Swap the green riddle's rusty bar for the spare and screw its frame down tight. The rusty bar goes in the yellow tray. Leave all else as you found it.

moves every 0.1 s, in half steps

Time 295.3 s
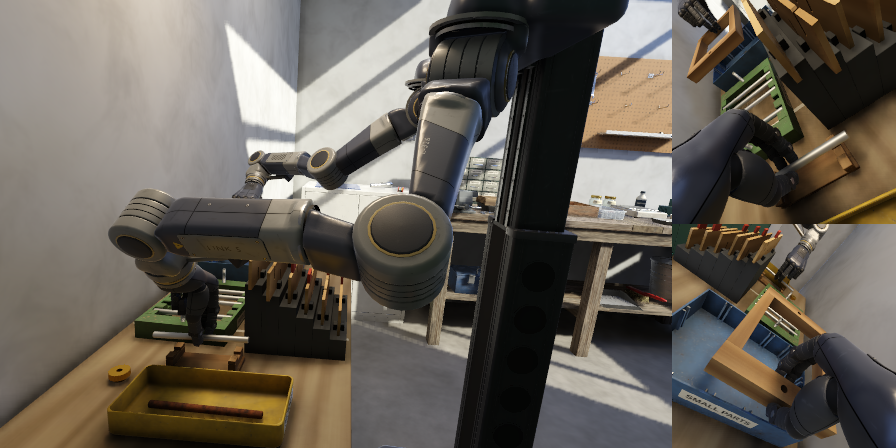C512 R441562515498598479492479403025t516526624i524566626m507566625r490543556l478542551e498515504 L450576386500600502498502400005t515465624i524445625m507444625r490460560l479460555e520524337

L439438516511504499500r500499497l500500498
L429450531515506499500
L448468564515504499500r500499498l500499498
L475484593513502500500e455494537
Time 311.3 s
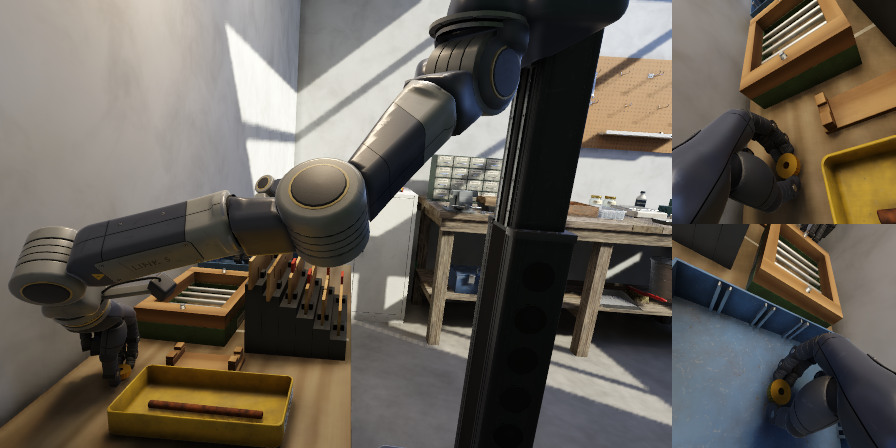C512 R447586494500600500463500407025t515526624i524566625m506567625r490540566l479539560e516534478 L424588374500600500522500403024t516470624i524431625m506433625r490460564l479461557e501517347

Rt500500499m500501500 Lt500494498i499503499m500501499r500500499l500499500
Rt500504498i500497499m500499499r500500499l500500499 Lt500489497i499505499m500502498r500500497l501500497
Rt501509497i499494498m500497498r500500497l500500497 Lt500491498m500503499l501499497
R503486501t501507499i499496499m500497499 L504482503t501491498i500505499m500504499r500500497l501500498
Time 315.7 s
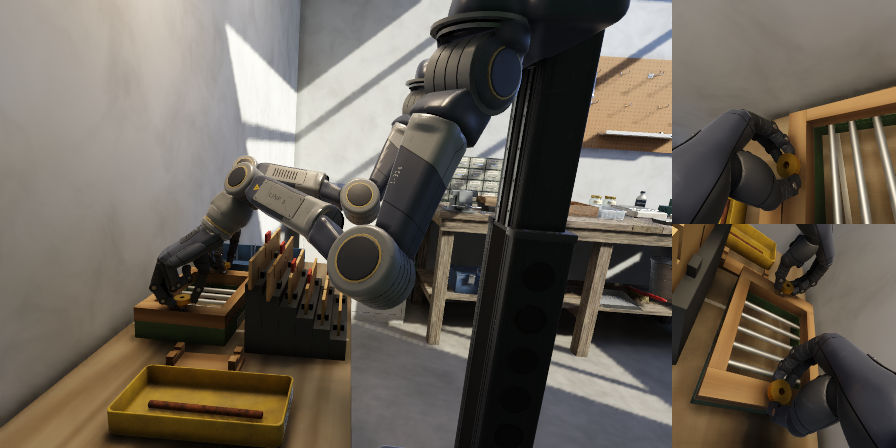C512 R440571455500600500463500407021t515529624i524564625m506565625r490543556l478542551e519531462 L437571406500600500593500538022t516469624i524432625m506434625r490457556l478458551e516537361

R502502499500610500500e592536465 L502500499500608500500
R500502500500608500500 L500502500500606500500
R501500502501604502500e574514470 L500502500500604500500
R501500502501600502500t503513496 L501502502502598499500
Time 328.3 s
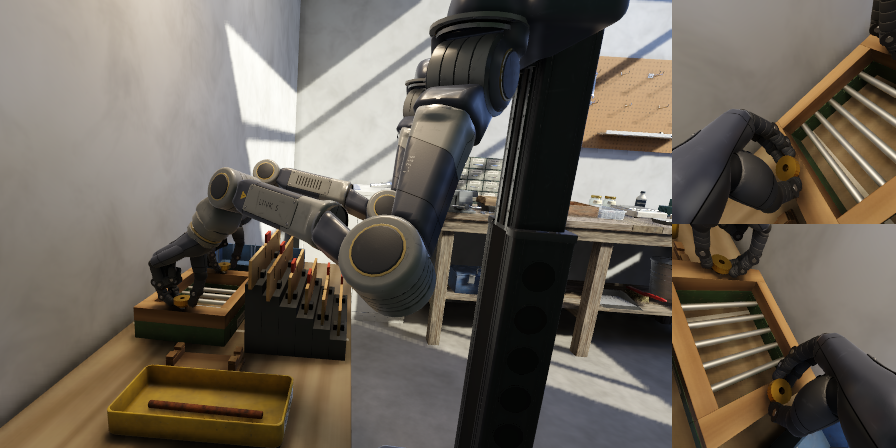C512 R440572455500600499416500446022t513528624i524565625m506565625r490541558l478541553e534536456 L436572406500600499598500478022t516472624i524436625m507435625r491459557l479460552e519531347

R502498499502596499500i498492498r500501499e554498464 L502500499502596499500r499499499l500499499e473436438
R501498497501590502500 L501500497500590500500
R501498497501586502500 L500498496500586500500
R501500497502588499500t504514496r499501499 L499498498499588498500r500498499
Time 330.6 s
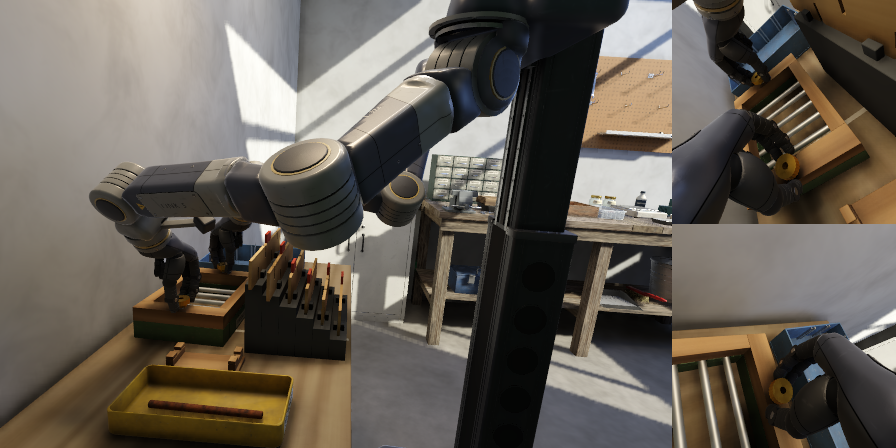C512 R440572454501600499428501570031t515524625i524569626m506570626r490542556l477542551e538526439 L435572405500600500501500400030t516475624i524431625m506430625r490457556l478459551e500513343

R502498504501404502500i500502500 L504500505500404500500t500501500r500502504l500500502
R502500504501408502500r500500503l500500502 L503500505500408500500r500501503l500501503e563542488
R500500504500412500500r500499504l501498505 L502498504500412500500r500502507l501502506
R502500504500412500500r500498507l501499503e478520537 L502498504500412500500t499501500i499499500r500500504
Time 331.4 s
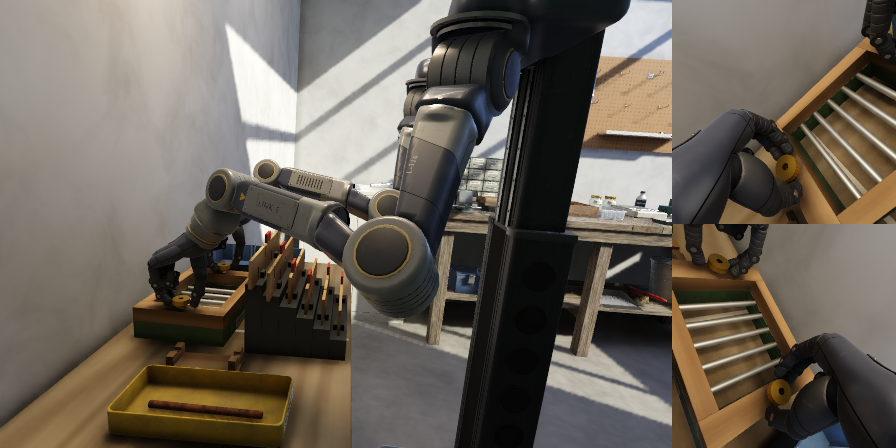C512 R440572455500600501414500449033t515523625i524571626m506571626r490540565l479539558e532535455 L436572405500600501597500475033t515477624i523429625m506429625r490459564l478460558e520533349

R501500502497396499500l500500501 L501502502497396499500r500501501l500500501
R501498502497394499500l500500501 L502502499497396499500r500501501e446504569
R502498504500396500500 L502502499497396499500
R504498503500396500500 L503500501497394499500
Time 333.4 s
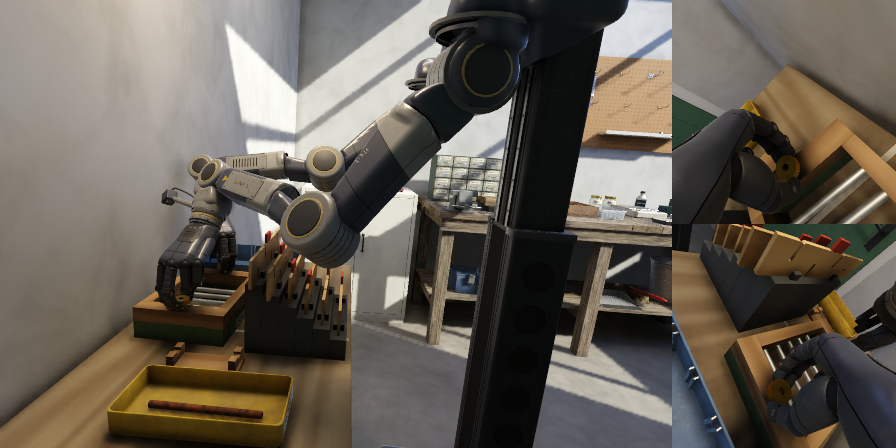C512 R440572455500600500552500414022t515528624i524565626m506565625r490540565l479539559e497513473 L435572406501600500525500597023t515472624i524434625m506434625r490460566l478461559e499530379

R504498500500566500500m499494498r500500497l501500497e548550466 L504498498501564502500m500506498r500500497e532518450
R504498500501586502500r500500497 L504496498501588502500r500500497l501499498
R504498498500598500500t502513497i498492498m500493498r500500497l500500498 L504498498500600500500t500490498i499505499m500505499r500500497l501499498
R504498498500602500500t503514496r500500497l500500498 L504498498500602500500t499488497i499506499r500500497l500500498e562516429
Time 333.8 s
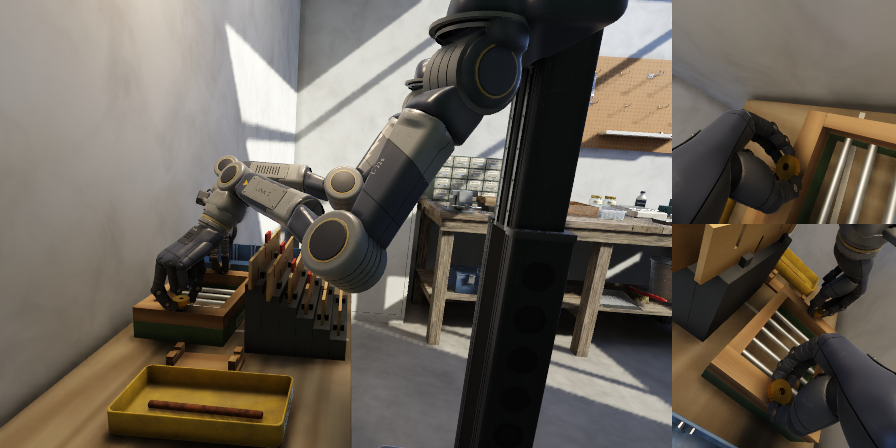C512 R440572455500600500492500400021t514528624i524564626m506565625r490540561l479539555e512526465 L436572405501600500577499564022t517472624i523435625m506435625r490460561l479460555e509535366

R504498500500602500500t503515496l500500498e586542457 L503498501500602500500r500500497l500500498
R504500500500602500500r500501497l500501498 L503498501500604500500m500505498l500500498
R504500500502604499500 L504498500501604502500m500506498r500499497l500499498e534482431
R504500500502602499500e578520468 L504498500503602501500
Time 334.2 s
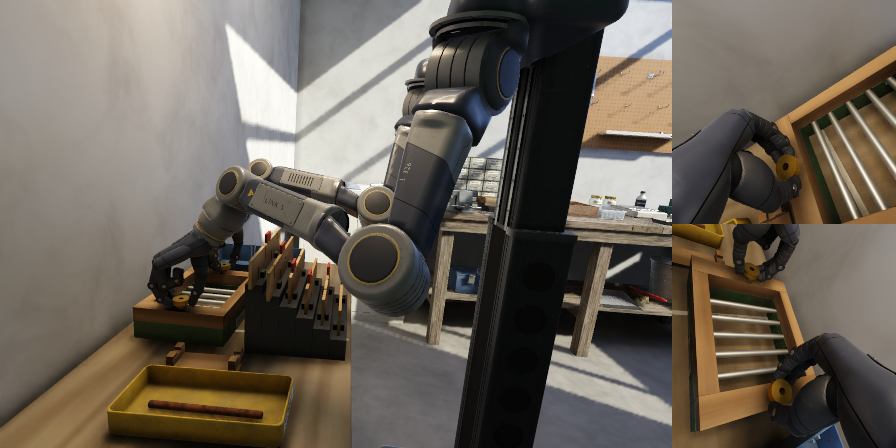C512 R440572455500600500424500436021t514529624i524564626m507565626r490541558l479540552e531535456 L436572405500600499600500491022t516471624i523434626m506435625r490460558l479459552e520534351

R503500501500598500500m499493497r500501499l500501499 L504500498502598499500
R502500499500594500500 L502500499502594499500t499489497i499507498r499499499l500499499
R502498499502592499500e534480455 L502500499501592497500
R502498499502592499500r499501499l500501499 L502500499499590498500
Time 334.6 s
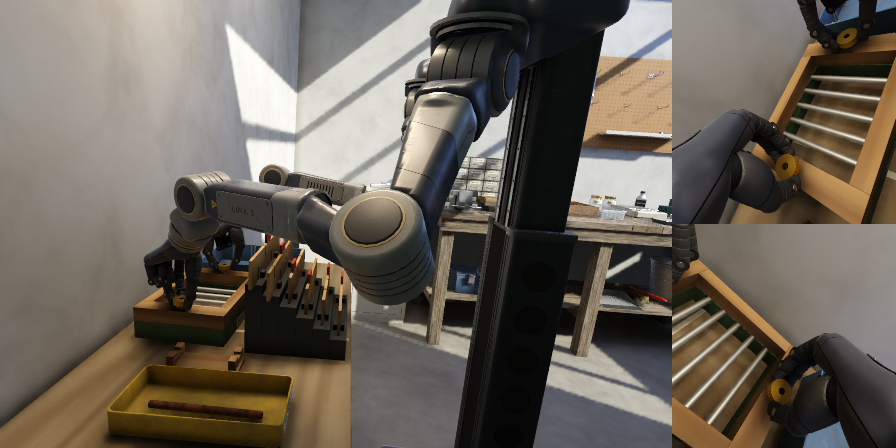C512 R440572455500600499400500503021t515529624i524565626m506565625r490541557l478541551e542534449 L436572405500600499569499427021t516471624i523434625m505435625r490458556l478458551e514522339

R502500499502590499500 L502498499500590500500t498489497r500498499
R504500498502592499500 L504498500502592499500
R504500498500598500500 L503498501501598497500
R503500501500598500500 L503498501501600497500
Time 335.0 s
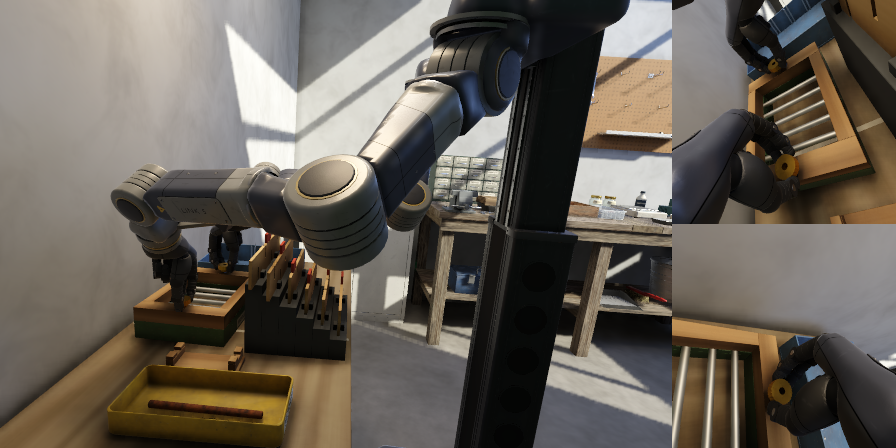C512 R441572455500600499426501567021t515529624i524565626m506565625r490542556l478542551e540526439 L436572405500600499505499400021t514471624i523434625m505434625r490457556l478458551e501515343

R503498501502592499500 L502498504502594499500
R503498501502576499500 L502498504500576500500
R501498502500542500500 L504496503500542500500e462474536
Re483484497
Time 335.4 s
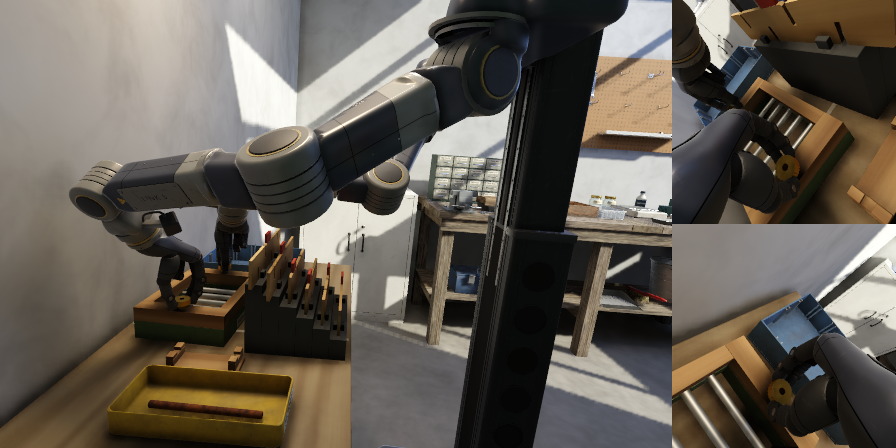C512 R440572455500600500470500596021t515529624i524564626m506565625r490542556l478542551e528518437 L436572405500600500453500412021t514471624i523435625m505435625r490457556l478458551e489508354

R503496501500502500500 Lt500490498i500505499m501505498
hold
Lt501488497
Lt501487496i499505498m500506497
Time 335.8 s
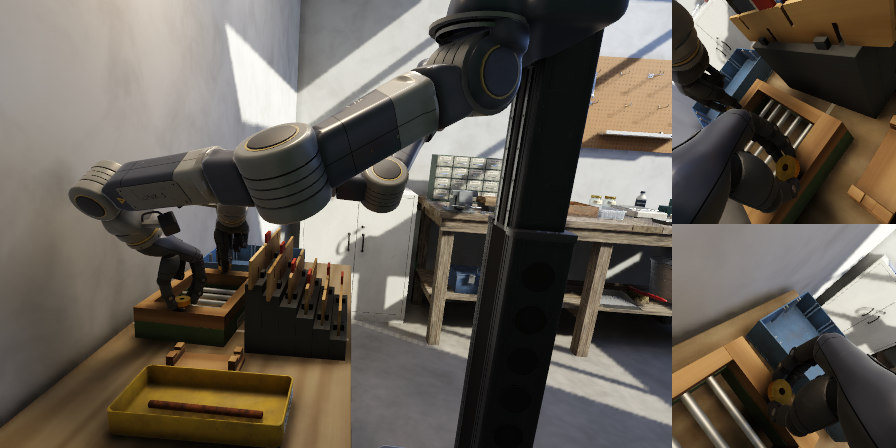C512 R440572455500600500471500596021t515529624i524565626m506565625r490542556l478542551e528517437 L436572405500600500452500412022t514472624i524436625m506435625r490457556l478458551e489508354

hold
hold
Lt502488497m500506498
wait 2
Rt502510498i499495499m500496499r500501500 L501498502t501492498i499504499m500504499
R502496504498494501500t500502500i500499500m500499500r500501500 L500498500500494500500t500498500i500501500m500501500
R504498503498464501500t500499500i500501500m500501500r500499500 L500498500498464501500t500501500i500499500m500499500
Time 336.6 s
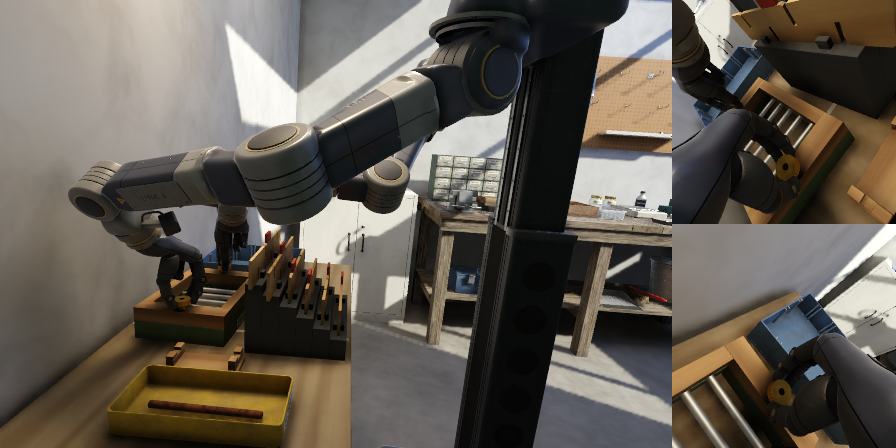C512 R440572455500600499466501594023t515527625i524565626m506565626r490543556l478542551e528517437 L436572405501600500457500410023t514472624i524434625m506434625r490457556l478458551e489508354

R504500503500432500500t500498500i500502500m500502500r500499500 L500498500498432501500t500502500i500498500m500498500
R504500500500412500500t500497500i500504500m500504500 L502498499501412502500t500504500i500497500m500497500e569536439
R503498501500406500500t500496500i500506500m500505500r500500501l500500501 L504498500500404500500
R502498504500406500500i500504499r500500503l500498504 L504500503500406500500i500499500m500498500
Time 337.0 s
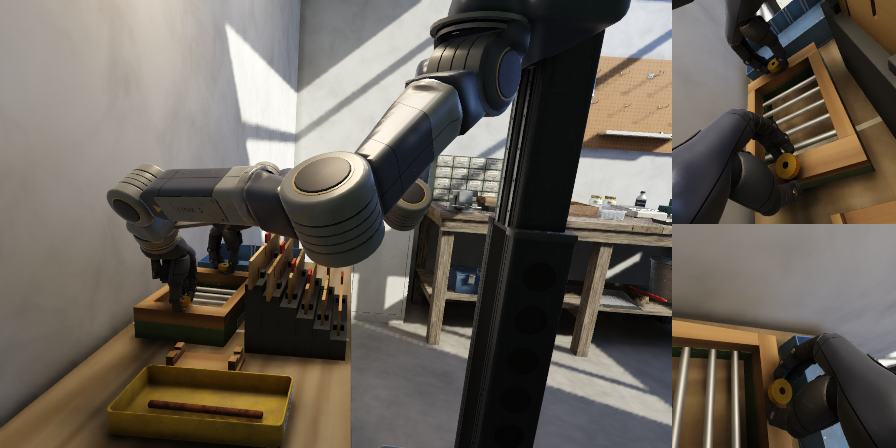C512 R441572455501600500415501553032t515523625i524570626m506570626r490542557l478542551e541527440 L436572404500600499522499403030t514476624i524431625m506431625r490457556l478458551e503515342

R503498505500408500500r500499504l500499503 L502500504500408500500
R503500505499410503500r500499507l501498505 L502498504500412500500
R502500504498414501500l501500503e487524537 L504498503500414500500t500501500i500499500r500501502l500501501
R501500502500416500500i500499500r500499504l500501503 L504498503500414500500r500502506l501502505
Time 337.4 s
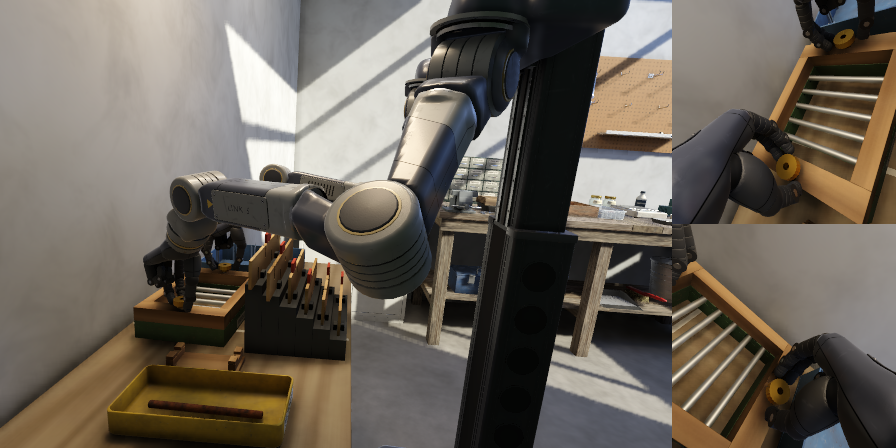C512 R440572455500600500401500489034t515522625i524571625m506571626r490541564l478540557e542534448 L436572405501600500578499437032t514476624i524430625m506430625r490457557l478459552e514521338

R503500501500412500500m501500500r500500502l500500502 L501498502500412500500m500499500r500502504l500502504
R503502501499406498500t500501500r500500502e440498533 L501498502498406501500r500502506l501501506
R504502503497400499500 L501500502498402501500t501500500r500501505
R503500501497398499500l501500501 L500500500498398501500l501501504e479534574
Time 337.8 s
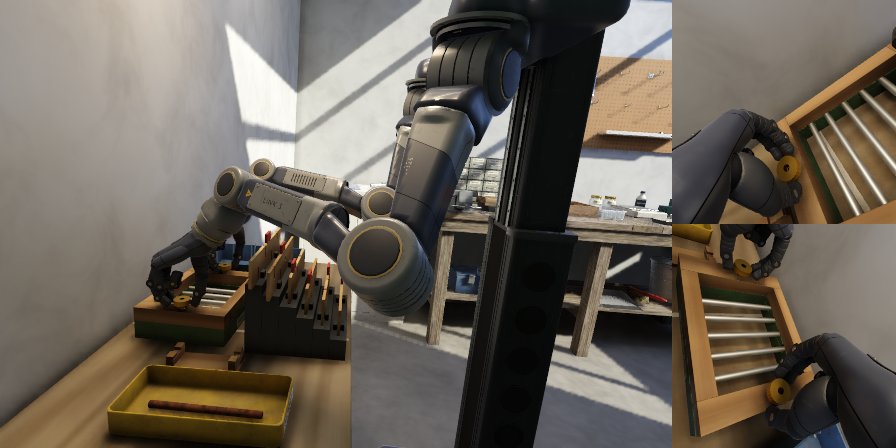C512 R440572455500600500432500426033t515523625i524570625m507571626r490540566l478540558e530534456 L436572405500600501600500503033t515477624i524430625m506429626r490460564l479460558e519532349

R503500501500396500500l501500501 L502502499497396499500r500500502
R501498502500396500500e405456538 L502502499497394499500r500500501e440500575
R502498504499396498500l500499501 L503502501499394498500
R501496502498396501500 L503498501497396499500
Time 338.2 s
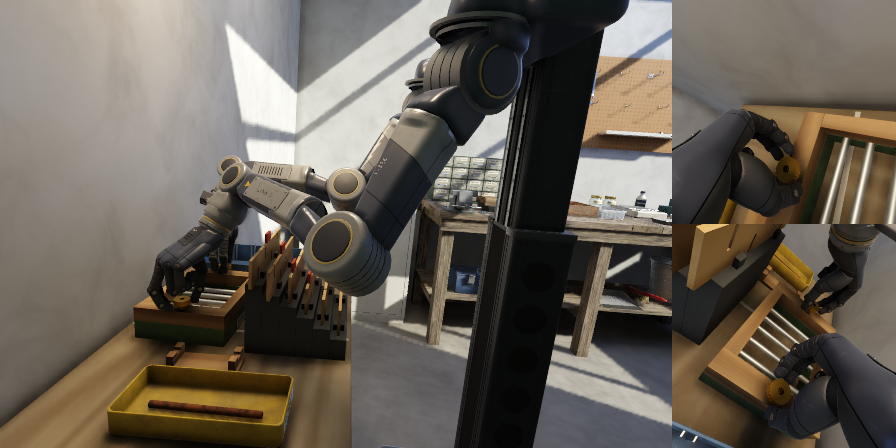C512 R440572455500600500495500400033t515523625i524570625m507571626r490540566l479540559e511525464 L435572405500600501574500567033t515477624i524430625m506429626r490460566l479461560e508534365

R502498504498404501500 L504498503497404499500e437474574
R503498501500418500500 L504498503499416498500
R504498500500450500500 L504498500499448498500
R504498500500482500500 L504498500499482498500
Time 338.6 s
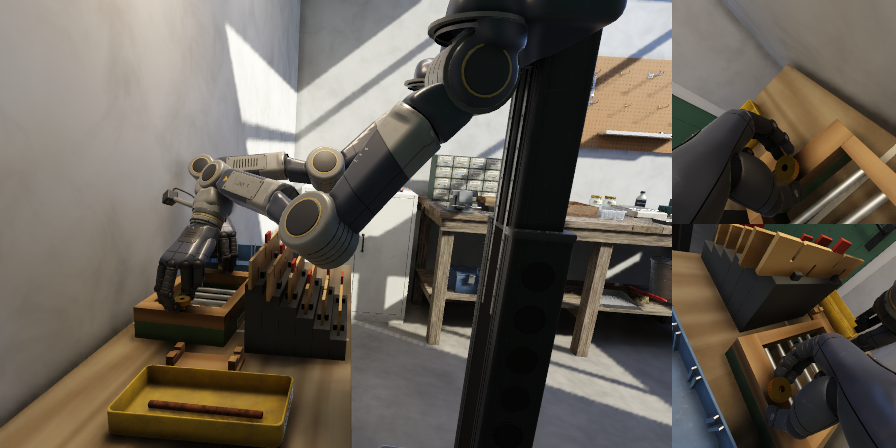C512 R440572456500600500553500415033t515523625i524570625m507571626r490540566l478539560e498514473 L435572405500600500523500597033t515477624i524430625m506429626r490460566l479461560e499530378

hold
L503498501500500500500
R504500500
hold
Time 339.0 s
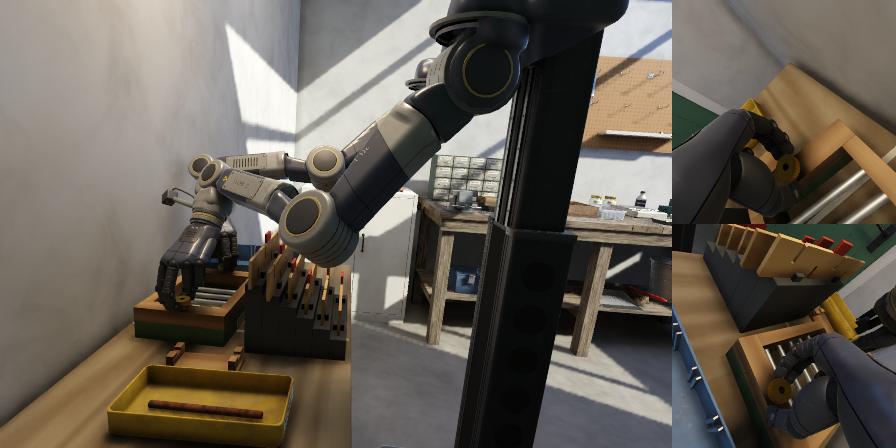C512 R440572455500600500553500415033t515523625i524570625m507571626r490540566l478539560e497513473 L436572406500600500523500597033t515477624i524430625m506429626r490460566l479461560e498529379

Rt500504500i500497500m500496500 Lt500497500i499504500m500504500
Rt500506500i500496500m500494500 L502498499t500496500i499505500m500505500
R504498498t500506500i500495500m500494500 Lt500496500i500505500m500505500
R504498498500502500500t500506499i500495500m500499499 L502498499501502502500t500496500i500505500m500506500
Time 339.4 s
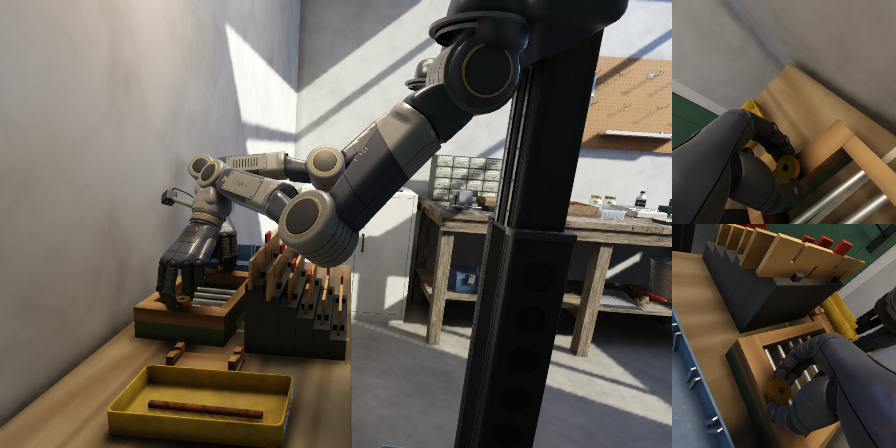C512 R440572455500600500552500415024t515527625i524567625m507567626r490540566l478539560e498513473 L436572405500600500523500597025t515474624i524434626m506433626r490460566l479461560e498529379

Rt500502499i499500500m500498499 Lt500499500i500501500m500501500
Rt500507498i499498499m499496498r500500499l500500499 Lt500493498i499503499m500503498r500500499l500499499
R503498501500506500500t501512497i499496499m499493498r500500497l501500497 L503500501500506500500t501487497i499505498m500505497r500500497l500500497
R503498501500532500500t501513497i500494499m499493498 L503498501500534500500t501486496i499506498m500506497l501500497
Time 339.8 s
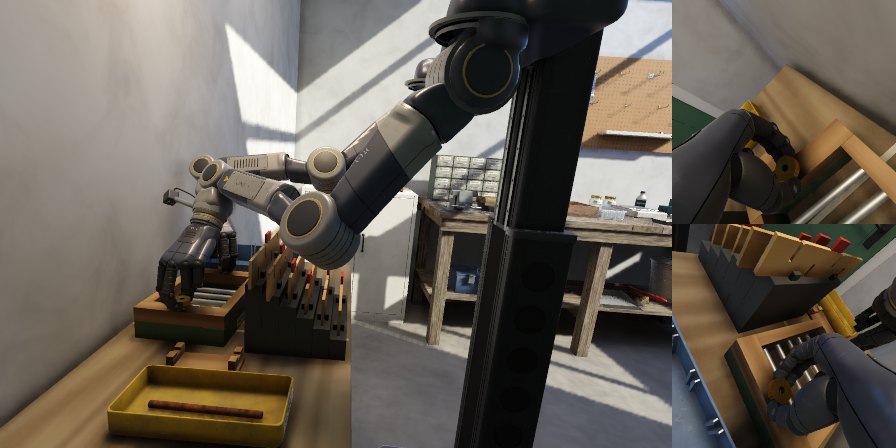C512 R440572455501600500547500412022t515529624i524567625m506566625r490540564l479539558e498514472 L435572405500600500529500596022t515472624i523435625m506434625r490460564l479461558e499530378

R504498500500564500500m500493498r500500497l501501497e548548466 L504498498500566500500t501486496i499507498m500507497r500500497l501500497
R506498499501588502500t501512497i499493498r500500497l501501497 L504498498500586500500r500500497l501499497e544518433
R504498498500600500500t501513496r500500497 L504498498500598500500m499507498
R504500498500602500500t502514496m500493498r500500497l500500498 L504498498500602500500r500500497l500500498e561512427
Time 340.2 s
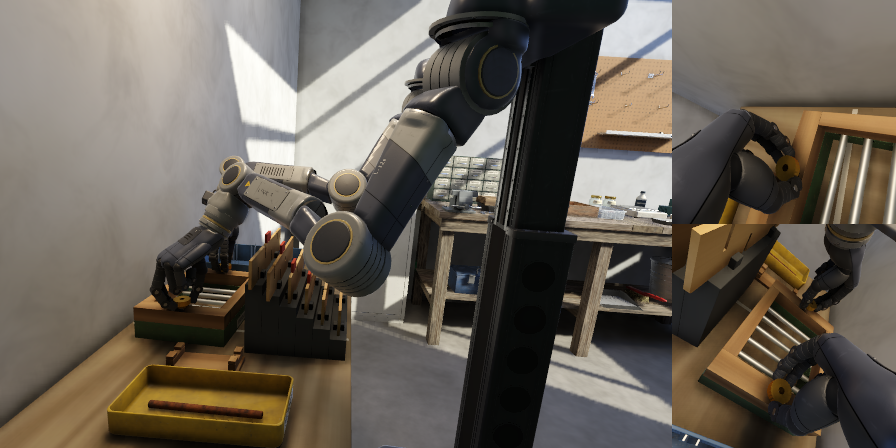C512 R440572455500600500491500400021t514529624i524565625m506565625r490540561l479540555e512526464 L436572405501600500577499564022t517472624i523435625m506435625r490460561l479460555e509534365

R502500499500602500500r500500497l500500498 L502498499501602502500t499487496l500500498
R502498499500602500500t503515496l500500498e587536464 L502498499501604502500t498487497r500499497l500500498e548492429
R502498499500602500500r500501497l500501498 L501498497500604500500
R502500499502600499500e578518468 L501498497500600500500l500499499e508458428
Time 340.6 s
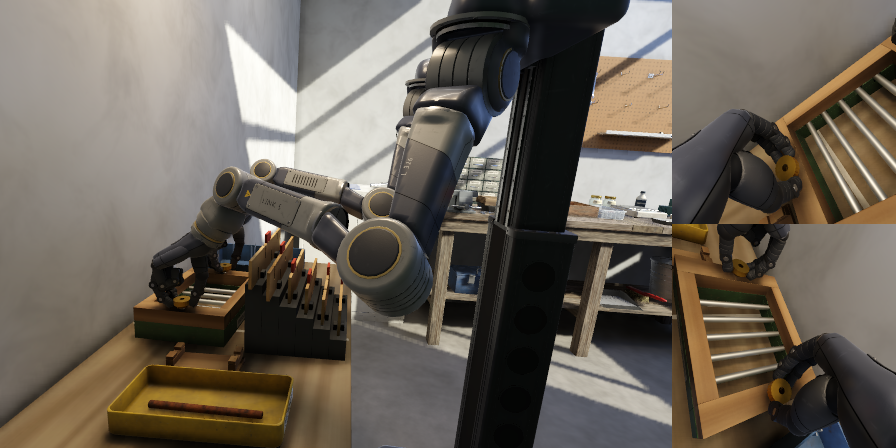C512 R441572455501600499418500443021t514529624i524566625m506565625r490541558l479541552e531535456 L436572406501600499598499482022t517472624i523435625m505435625r490459557l479460552e519533349

R502500499502596499500 L501498497501596502500
R502498499501592502500 L500500496502590499500r499499499l500499499
R502498499501588502500t503514496r500501499l500501499e535482457 L500500496502586499500
R500500500500586500500 L498498496500586500500
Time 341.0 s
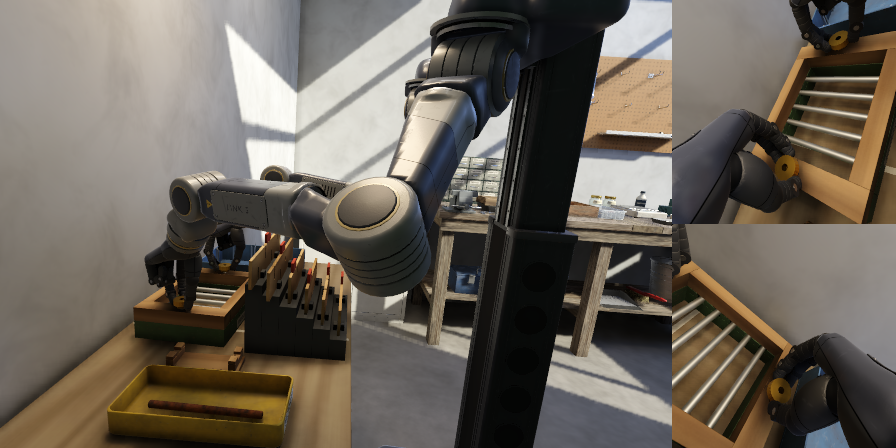C512 R441572455500600500400500508021t515529624i524566625m506565625r490541556l478541551e543534448 L436572405500600499564500423021t516471624i524435625m505435625r490458557l478459551e514521337

R500500500500586500500 L498498496500586500500t498488496r500498499l500499499
R500500500502588499500m500494498r499502499 L496498497502586499500
R502500499501594497500 L497498499502592499500
R500500500499600498500 L497498499500600500500
